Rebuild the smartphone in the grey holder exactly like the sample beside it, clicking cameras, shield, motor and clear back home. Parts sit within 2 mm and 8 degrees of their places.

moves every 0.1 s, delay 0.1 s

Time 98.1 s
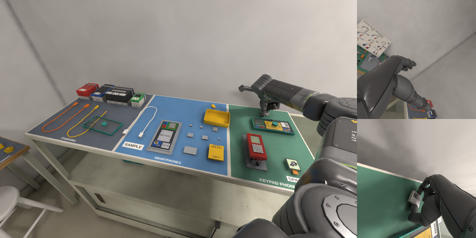C539 R614614404521596484570497571015t517525607i518567608m507543566r490540559l479539553e603557317 L357524266509501600599505491096t515512623i521394624m504394625r487393622l472396602e380603203 E468539

R490474492511484504500
R484477488516480504500r499501499l500501499
R478484486519478503500e530503453
R474489485519477501500e525506455 Le499500500
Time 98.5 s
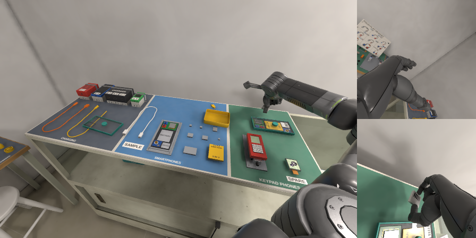C538 R608606401517598509550484585015t517525607i518567608m507544565r490542557l478541552e614556302 L357523266509501600599505491096t515512623i521394624m504394625r487393622l472396602e380603203 E468539

R472493485517477500500
R471493486512477498500
R471496487507478497500
R472496489502479496500
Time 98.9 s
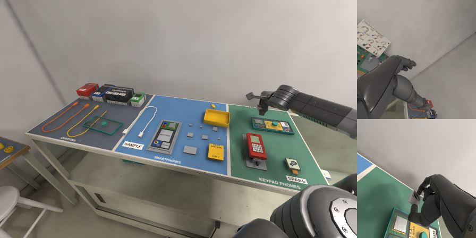C538 R596603396513594532517466593015t518525607i518567608m507544565r490542557l478541552e620558288 L357523266509501600599505491096t515512623i521394624m504394625r487393622l472396602e380603203 E468539

R472497489499480495500
R472497489497480495500
R472497489497480495500
R472497489497480495500
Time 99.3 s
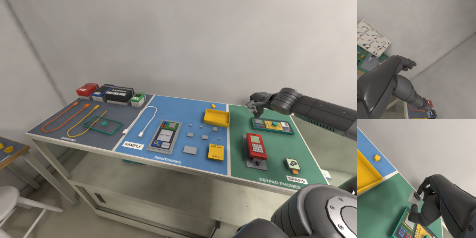C538 R586602392511594533491468594015t518525607i518567608m507544565r490542557l478541552e621556285 L357523266509501600599505491096t515512623i521394624m504394625r487393622l472396602e380603203 E468539

R472498489497479495500e501499498
R472498489498479495500
R472498489498479495500
R472498489498480495500
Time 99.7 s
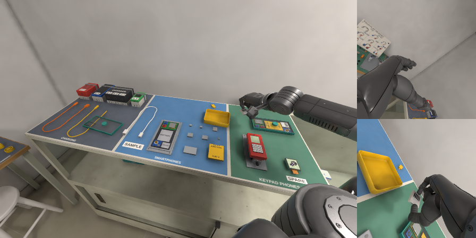C538 R573601387508594532458474587015t518525607i518567608m507544565r490542557l478541552e622555285 L357523266509501600599505491096t515512623i521394624m504394625r487393622l472396602e380603203 E468539

R472498489498480496500
R472499489498479496500
R471499489498479495500
R471499489498479495500
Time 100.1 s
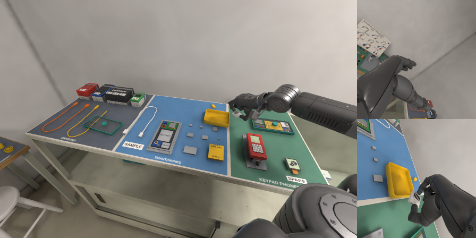C538 R561601382505595532433479571015t518525607i518567608m507544565r490542557l478541552e621554287 L357523266509501600599505491096t515512623i521394624m504394625r487393622l472396602e380603203 E468539

R472499488499479495500
R473498489499480495500
R472498489499479495500
R472499489499479496500
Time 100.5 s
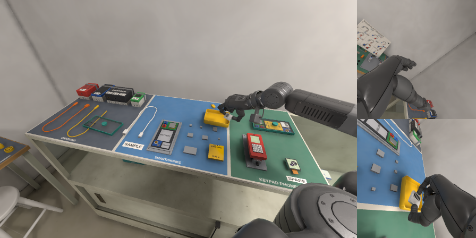C538 R550601377502595531414486549015t518525607i518567608m507544565r490542557l478541552e619554291 L357523266509501600599505491096t515512623i521394624m504394625r487393622l472396602e380603203 E468539

R472499489499479496500
R472499489499480496500
R472499489499479495500
R472500489500479495500
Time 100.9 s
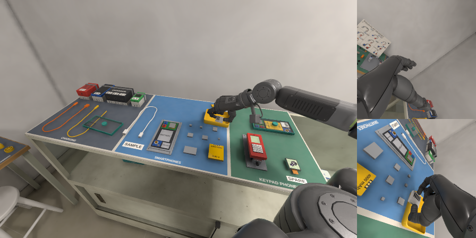C538 R539601373499595531403492522015t518525607i518567608m507544565r490542557l478541552e616555298 L357523266509501600599505491096t515512623i521394624m504394625r487393622l472396602e380603203 E468539

R472500489500479496500
R472500488500480496500
R472499488500479496500
R472500489500479496500
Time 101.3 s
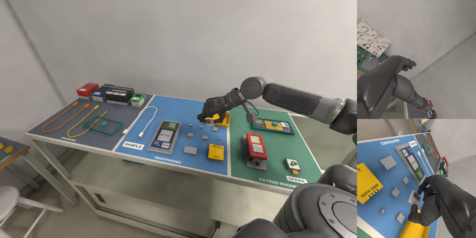C538 R528601368496595530400498492015t518525607i518567608m507544565r490542557l478541552e612555306 L357523266509501600599505491096t515512623i521394624m504394625r487393622l472396602e380603203 E468539

R473500489500480496500
R473500489500480496500t499502499m500500499
R473500489500479496500
R473500489501480496500e480499523
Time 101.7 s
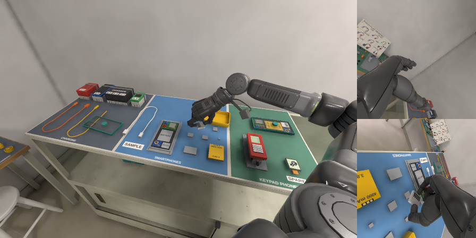C538 R516601363492595529407504464015t517525607i518567608m507544564r490542557l478541552e605556316 L357523266509501600599505491096t515512623i521394624m504394625r487393622l472396602e380603203 E468539

R472501488501480497500e479498523
R472501488501479497500
R473502488501479496500
R473500489501479496500
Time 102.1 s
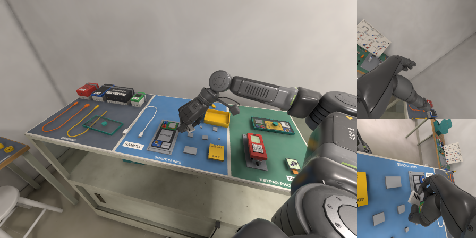C538 R506601359489595528420508441015t517525607i518567608m507544564r490542557l478541552e595556325 L357523266509501600599505491096t515512623i521394624m504394625r487393622l472396602e380603203 E468539

R473501489500480497500
R473502489498479499500
R474503489496479500500
R475504490494479501500
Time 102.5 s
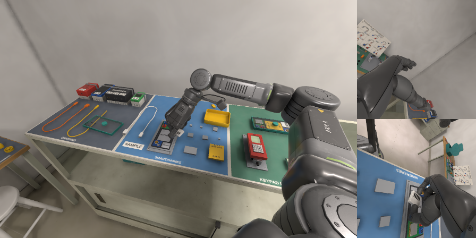C539 R494603354483597520444507417015t517525607i518567608m507544564r490542557l478541552e583557333 L357523266509501600599504491096t515512623i521394624m504394625r487393622l472396602e381603203 E468539

R475506490494478502500e466503516
R478511492495478504500
R482515493496480504500
R490516495497486504500
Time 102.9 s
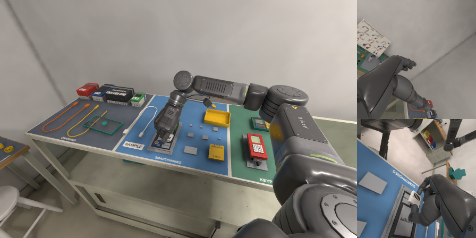C539 R485608350475596507471499404015t517525607i518567608m507544564r490542557l478541552e571560339 L357524266509501600599504491096t515512623i521394624m504394625r487393622l472396602e381603203 E468539

R497513498498491503500
R501509500
R501505500
R501502500
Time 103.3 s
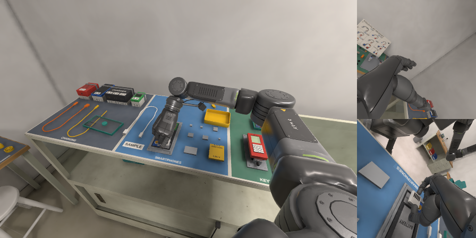C539 R484612350472596504476497403015t517525607i518567608m507544564r490542557l478541552e568563339 L357523266509501600599504491096t515512623i521394624m504394625r487393622l472396602e381603203 E468539

R501501499
hold
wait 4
R502500500
hold
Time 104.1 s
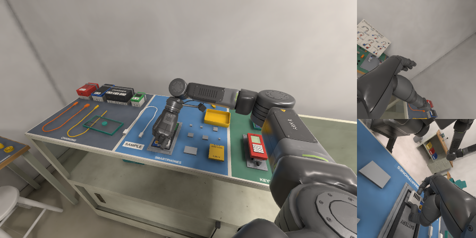C539 R485612350472596504476497403015t517525607i518567608m507544564r490542557l478541552e568563339 L357523266509501600599504491096t515512623i521394624m504394625r487393622l472396602e381603203 E468539

hold
hold
R501501499497500504500
R500503498494500508500
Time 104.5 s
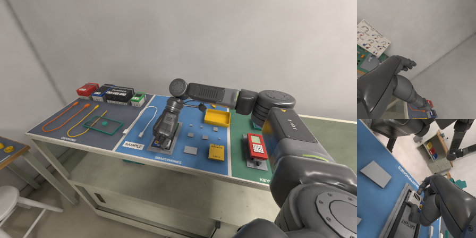C538 R485613350469595502476494403015t517525607i518567608m507544564r490542557l478541552e569563339 L357524266509501600599504491096t515512623i521394624m504394625r487393622l472396602e381603203 E468539

R501504499
R501503500
R502501500
R503500500
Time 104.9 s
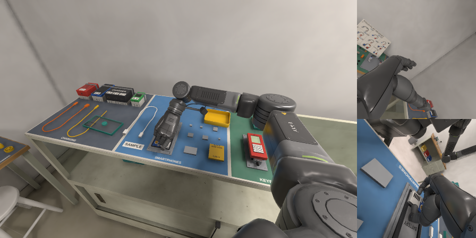C539 R484614350466594499476491403015t517525607i518567608m507544564r490542557l478541552e570566338 L357523266509501600599504491096t515512623i521394624m504394625r487393622l472396602e381603203 E468539

R502500500503500495500
R500501499506501491500
R499502499505500492500
R500502499
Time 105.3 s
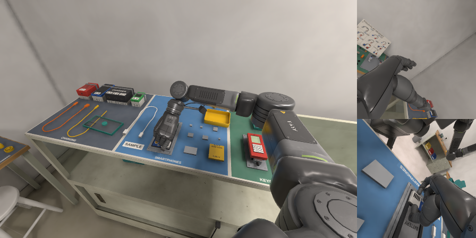C538 R485615350474596505475498403015t517525607i518567608m507544564r490542557l478541552e568564339 L357523266509501600599504491096t515512623i521394624m504394625r487393622l472396602e381603203 E468539

hold
hold
R501500500i500496499
R501499500t500501500i500499500
Rt500499500i500501500
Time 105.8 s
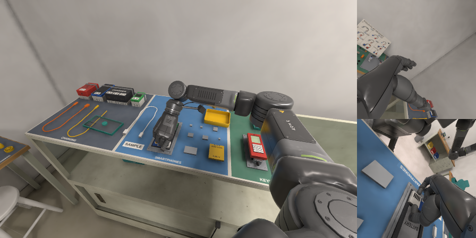C538 R485615350475597505475498403015t517525607i517567608m507544564r490542557l478541552e568564339 L357523266509501600599504491096t515512623i521394624m504394625r487393622l472396602e381603203 E468539

R501497499t500498500
R500493499t500497500i500502500e501495500
R500487499501503500500t500497500i500502500e503491500
R500484498505512499500i500504500m500500502r500499502l500500501
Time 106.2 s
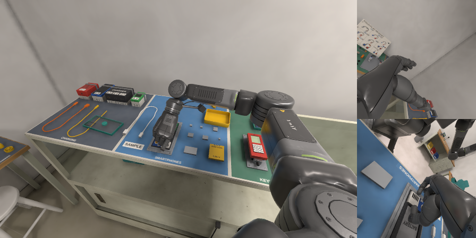C539 R485612350475597505474499403019t517522607i517569608m507544564r490542557l478541552e568562339 L357523266509501600599504491096t515512623i521394624m504394625r487393622l472396602e381603203 E468539

R500483497508520497500t500500499m500499505r500499504l500499504
R500483497509522497500m500500506l500499503
R500485497508520498500m500500506
R500491498505512500500m500500505r500500502l500500502
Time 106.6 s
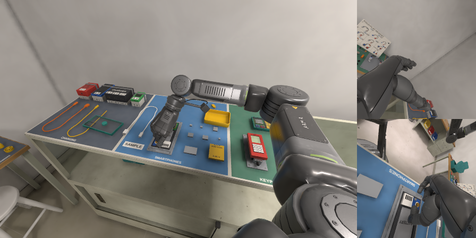C538 R485605350483596524446512416021t517522606i517572608m507544571r490541561l478540555e575558337 L357523266509501600599505491096t515512623i521394624m504394625r487393622l472396602e380603203 E468539

R501496500i499500499r500500502
Rm500500502
R501499500500500500500r500500502l501500502
Rr500500502
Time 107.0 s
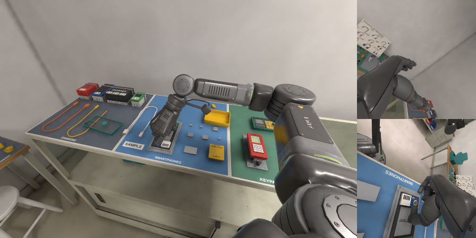C539 R485605350483595525445512417020t517522606i517572607m507544574r490541563l478540557e576557337 L357523266509501600599504491096t515512623i521394624m504394625r487393622l472396602e381603203 E468539

R500499499r500500502
Rr500500502l500500501 B501502497
Rl500499501 B504510490
B509520479
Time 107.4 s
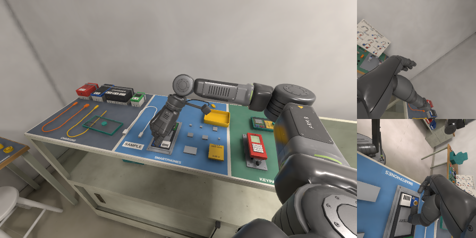C539 R484605350483595525445512417020t517522606i517572607m507544574r490541566l478539559e574557337 L357523266509501600599505491096t515512623i521394624m504394625r487393622l472396602e380602202 E468539

B515530468
Rl501500500 B520539458
B524547450
B526553443
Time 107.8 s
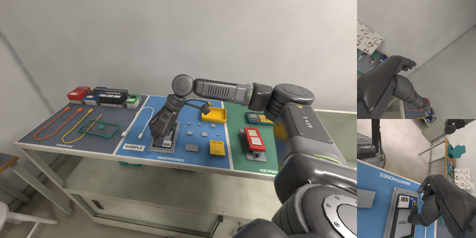C538 R484605350483595525445512417020t517522606i517572607m507544574r490541566l479539559e575557337 L356523266509501600599505491096t515512623i521394624m504394625r487393622l472396602e380603203 E468539

B529557439
R501500501 B530558436
B530558437
B529556438
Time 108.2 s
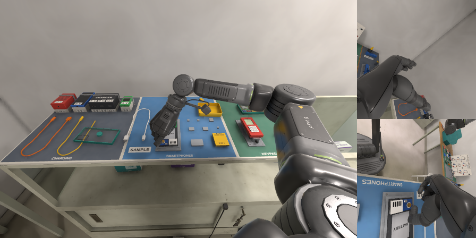C538 R485605350483595525445512417020t517522606i517572607m507544574r490541566l479539559e576557337 L357523266509500600599504491096t515512623i521394624m504394625r487393622l472396602e381603204 E468539

B528552443
B525547449
B520541457
B515532465
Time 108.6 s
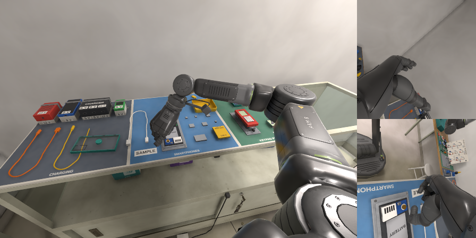C538 R486605350484595525445512417020t517522606i517572607m507544574r490541566l479539559e578557337 L357524266509501600599504491096t515512623i521394624m504394625r487393622l472396602e382602203 E468539

B511522475
B506512487
hold
hold
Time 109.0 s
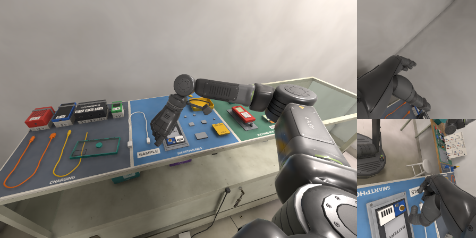C538 R486605350483595525445512417020t517522606i517572607m507544574r490541566l479539559e578557336 L358523266509501600599504491096t515512623i521394624m504394625r487393622l472396602e382602203 E468539

hold
hold
hold
hold
